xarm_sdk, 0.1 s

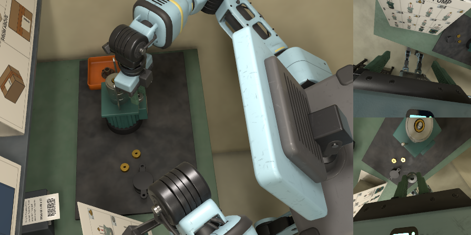R 459 -364 256, 0 1 -100, -65 -76 0, 24. L 442 121 460, 0 0 -100, 0 -100 0, 110. Base. Camera 488 421 1337, -9 -54 -84, -98 22 -4
right.set_servo_cartesian([458.7, -364.4, 256.3, -179.8, 0.4, -40.3])
right.set_gripper_position(188)
left.set_servo_cartesian([441.8, 121.3, 459.8, 179.9, 0.1, 0.1])
left.set_gripper_position(850)
base.move(0.0, 0.0, 0.0)

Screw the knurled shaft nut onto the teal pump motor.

right.set_servo_cartesian([482.5, -405.8, 288.1, -179.9, 0.2, -24.3])
right.set_gripper_position(116)
left.set_servo_cartesian([442.0, 121.2, 459.7, 179.9, 0.1, 0.1])
base.move(-0.2, 0.2, 0.0)
